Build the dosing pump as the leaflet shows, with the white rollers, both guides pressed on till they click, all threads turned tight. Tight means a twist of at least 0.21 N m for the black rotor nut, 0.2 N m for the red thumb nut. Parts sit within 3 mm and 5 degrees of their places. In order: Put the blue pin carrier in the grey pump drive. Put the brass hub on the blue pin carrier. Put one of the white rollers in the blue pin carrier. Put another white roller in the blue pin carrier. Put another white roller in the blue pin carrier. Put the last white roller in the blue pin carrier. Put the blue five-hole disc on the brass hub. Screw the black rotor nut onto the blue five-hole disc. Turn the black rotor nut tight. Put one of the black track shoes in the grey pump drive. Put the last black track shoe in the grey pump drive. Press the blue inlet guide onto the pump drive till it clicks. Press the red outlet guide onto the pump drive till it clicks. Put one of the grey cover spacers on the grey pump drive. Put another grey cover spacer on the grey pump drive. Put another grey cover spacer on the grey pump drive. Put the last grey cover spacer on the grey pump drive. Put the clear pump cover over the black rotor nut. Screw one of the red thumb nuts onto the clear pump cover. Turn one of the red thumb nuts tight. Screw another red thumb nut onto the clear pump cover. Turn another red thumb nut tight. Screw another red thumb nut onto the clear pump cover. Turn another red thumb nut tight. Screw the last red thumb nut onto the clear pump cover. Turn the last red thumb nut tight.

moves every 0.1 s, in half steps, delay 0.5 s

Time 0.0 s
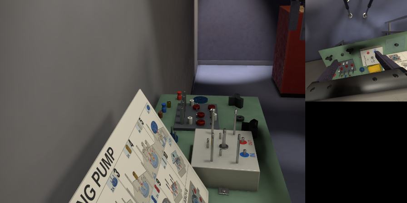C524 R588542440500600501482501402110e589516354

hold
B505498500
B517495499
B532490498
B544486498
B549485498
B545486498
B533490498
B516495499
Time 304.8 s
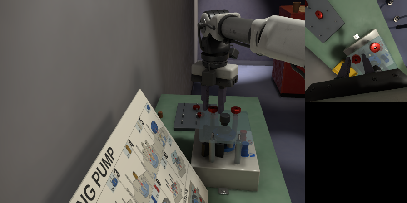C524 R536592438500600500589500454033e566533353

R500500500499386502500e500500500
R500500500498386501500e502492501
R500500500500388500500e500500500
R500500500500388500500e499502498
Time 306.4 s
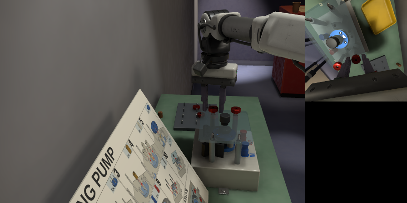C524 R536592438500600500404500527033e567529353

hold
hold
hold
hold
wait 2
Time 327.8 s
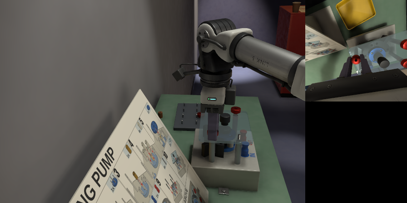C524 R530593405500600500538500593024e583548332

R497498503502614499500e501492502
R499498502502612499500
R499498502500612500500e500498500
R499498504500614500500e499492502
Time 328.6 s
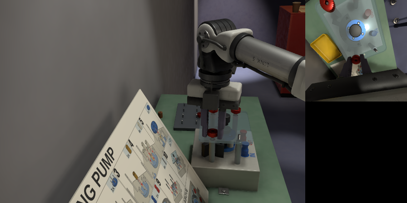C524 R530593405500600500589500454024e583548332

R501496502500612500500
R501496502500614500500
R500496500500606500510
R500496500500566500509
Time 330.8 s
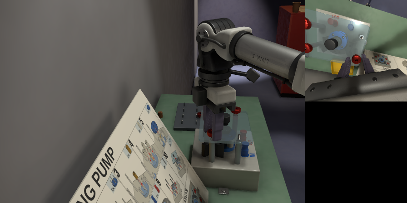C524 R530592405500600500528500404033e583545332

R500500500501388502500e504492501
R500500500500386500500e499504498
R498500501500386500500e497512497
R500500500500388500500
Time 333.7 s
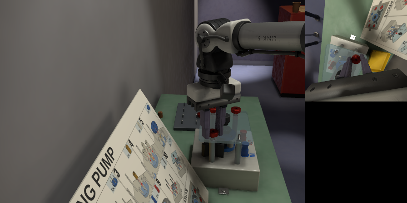C524 R529592405500600500406500465024e588525336

R500498500500612500500
R499498498500614500500
R498498499500614500500
R498498499500612500500e487544491
R498498499500612500500
R496498499500612500500
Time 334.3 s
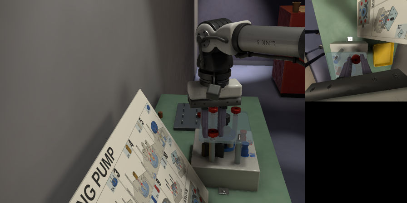C524 R530592405500600500400500507024e587530335

R496498499500612500500
R496498501500614500500
R496498501500614500500
R496498501500612500500
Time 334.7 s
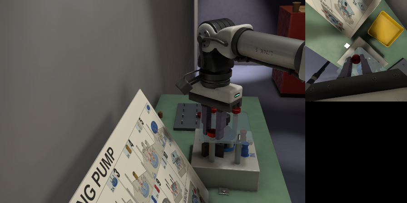C524 R530592405500600500439500579024e585538333

R494498502500612500500e498502501
R495498504502614499500
R497498503502614499500e498504501
R497498503502614499500e501490502
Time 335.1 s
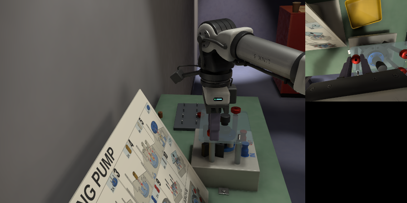C524 R530593405500600500518500598024e583545332

R497498503502612499500
R497498505502612499500e496506501
R499498504502614499500e501492502
R499498504502614499500
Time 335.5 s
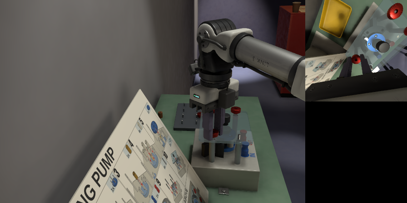C524 R530593405500600499585500553024e583548332

R499498504499614498500e496504501
R499498504499614498500e499490502
R501498504499612498500
R501496504499612498500e496504501
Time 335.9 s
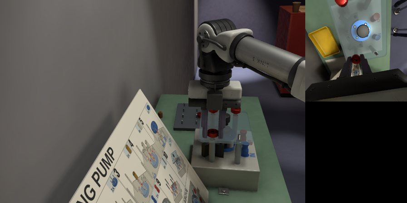C524 R530593404500600499599500483024e583548332

R501496502499614498500e501490502
R501496502499614498500
R501496502500614500500
R501496502500606500510
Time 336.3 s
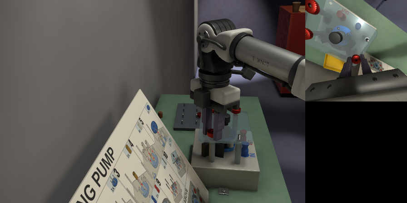C524 R529593405499600500544500410024e583548332

R500496500500566500508
R500496500500524500500
hold
hold
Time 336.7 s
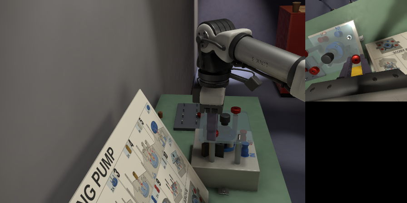C524 R529593405500600500463500407024e582548332

hold
hold
hold
R502500499500454500500e506482498
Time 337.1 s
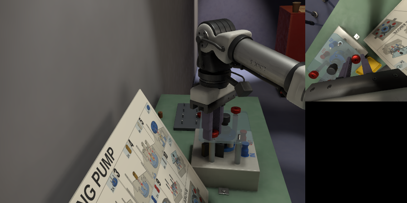C524 R529592405500600500429500429034e581552332

R500500500500408500500
R500500500500388500500
R500502500500388500500
R500500500500388500500
R500500500500386500500
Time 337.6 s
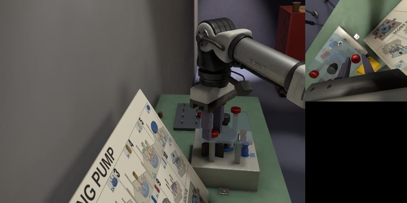C524 R530592405500600500432500426032e581552332

R500500500500386500500e513460503
R500500500500388500500
R502498499500388500500
R500500500500386500500
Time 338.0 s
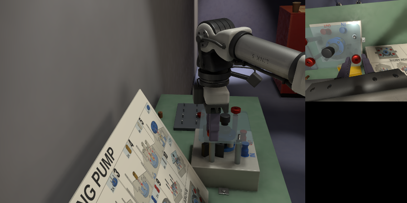C524 R529592405500600500507500400032e583546332

R501500502501386502500e504490501
R500500500501388502500
R500500500500388500500e501502498
R500500500500386500500e498506499
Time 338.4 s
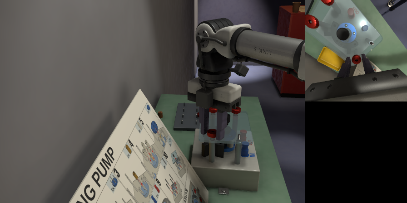C524 R530592405500600500579500438032e585538333

R500500500500388500500e500500500
R500500500500388500500e500502500
R500500500500386500500
R500500500500386500500e498504501
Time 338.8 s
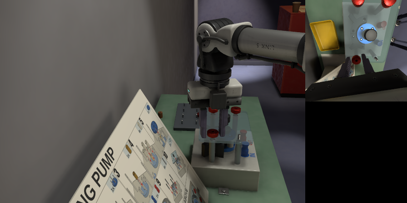C524 R530592405500600500599500517032e587533334

R500500500498388501500e499502498
R500500500500388500500e499504498
R500500500500386500500e500500500
R500500500500386500500e501496502
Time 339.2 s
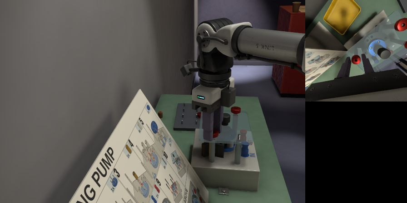C524 R530592405500600500554500584032e586534334

R500500500498388501500e498502501
R500500500498388501500
R500500500500386500500e498504501
R500498500500386500500e500500500
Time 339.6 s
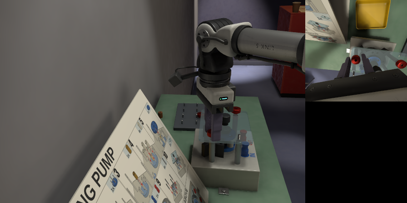C524 R530592405500600500473500596032e586533334

R500500500500388500500
R500500500498396501500
R501500502500434500500
R500500500500474500500
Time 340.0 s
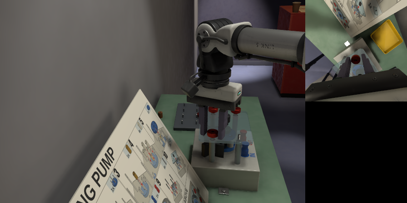C524 R530592405500600500416500554032e587533334

hold
R500500500500500500467
hold
hold
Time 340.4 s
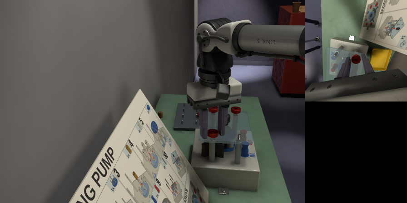C524 R530592405500600500405500469032e588529335

hold
hold
hold
R500500500500546500500e494526491
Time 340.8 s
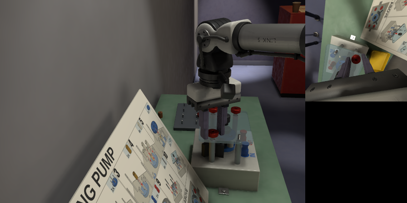C524 R530592405500600500407500464031e588527336

R500500500500594500500
R500500500500612500500
R500500500502612499500
R498500501502612499500
R498500501500614500500e488542493
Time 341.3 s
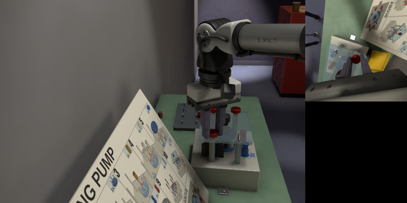C524 R530592405500600500405500468024e588527336

R498498499500614500500
R498498499500612500500
R496498501500612500500
R496498501500614500500
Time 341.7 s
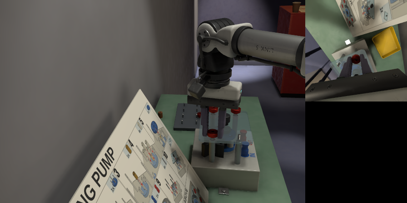C524 R530592405500600500412500547024e586536333

R496498501500614500500
R496498501500612500500e498502501
R496498501500612500500
R497498503500614500500e498502501
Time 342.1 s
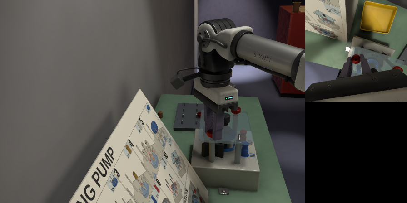C524 R530592405500600500476500597024e584544332

R497498503502614499500e504490499
R497498503502614499500
R497498503502612499500e496508501
R497498503502612499500e501492502
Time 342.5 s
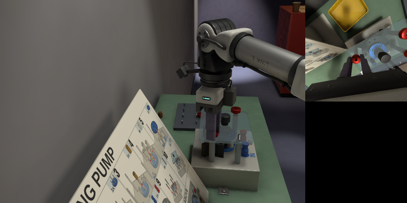C524 R530592405500600500556500583024e583548332

R499498504502614499500
R499498504500614500500e496506501
R499498504500614500500e501488502
R499498502499614498500
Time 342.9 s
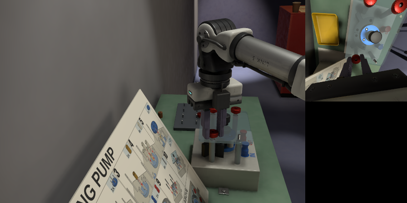C524 R530592405500600500599500514024e583548332

R499498502499612498500
R501498502499612498500e500496500
R501498502500614500500e502486501
R501498502500614500500
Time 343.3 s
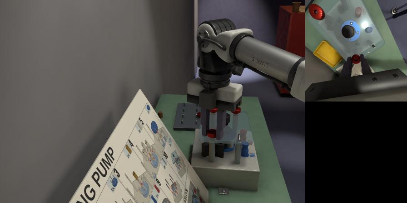C524 R530593405499600500577500436024e583549332

R501498502500614500500
R500498500500606500510
R500498500500566500509
R500498500500524500500
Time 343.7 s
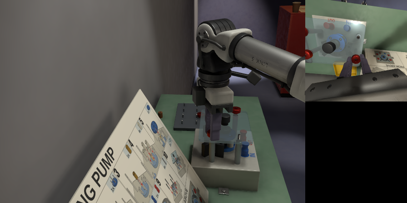C524 R530593405500600500504500400024e582548332

hold
hold
hold
hold
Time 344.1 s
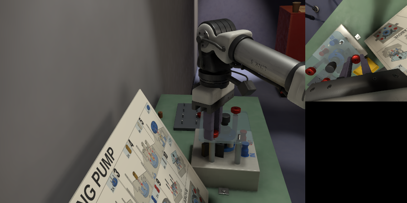C524 R530593405500600500433500426024e582552332

hold
R500500500
hold
hold
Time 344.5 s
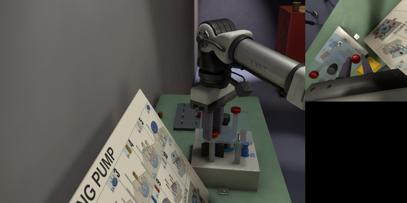C524 R530592405500600500430500429033e581553332

R500500500500454500500
R500500500500408500500
R500500500500388500500
R500500500500388500500
R500500500500388500500
R500500500500386500500
R500500500500386500500
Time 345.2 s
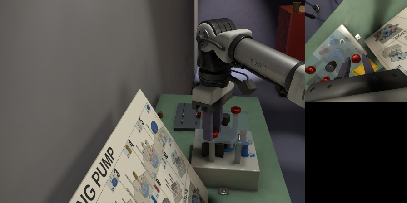C524 R530592405500600500447500415033e581552332

R502500499500388500500
R500498500500388500500e512460505
R500500500500386500500
R500500500501386502500
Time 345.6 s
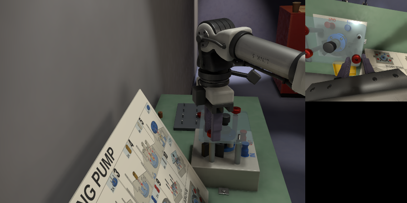C524 R530592405500600500527500404033e583545332

R501500502501388502500e504490501
R500500500500388500500
R500500500500388500500e500500500
R500500500500386500500e499506498
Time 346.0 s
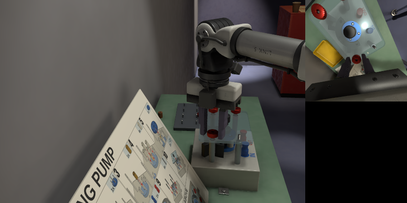C524 R530592405500600499590499456033e585538333

R501500502501386502500e502500499
R500500500500388500500e501502498
R500500500500388500500e501494502
R500500500500386500500e499504498
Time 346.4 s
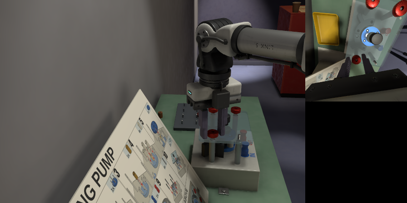C524 R529592405500600500593500537033e586533334

R500500500498386501500e500500500
R500500500500388500500e500502500
R500500500500388500500e500500500
R500500500500386500500e501494502
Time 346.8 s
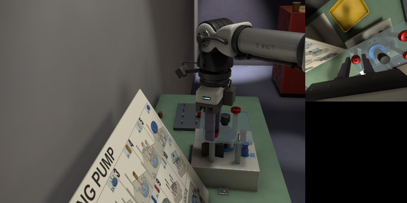C524 R530592405500600500535500594033e586533334

R500500500498386501500e498502501
R500500500498388501500
R500500500500388500500e502494501
R500498500500386500500e501500498
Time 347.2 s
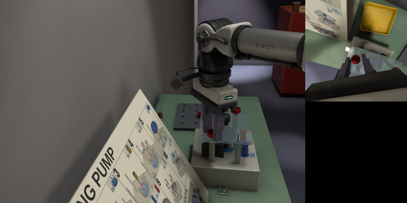C524 R530592405500600500454500589033e586533334

R500500500500394500500
R500500500500434500500
R500500500500476500500
R500500500500496500500
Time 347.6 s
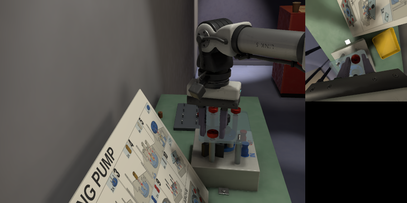C524 R529592405500600499403500525033e587532334

R500500500500500500467
hold
hold
hold
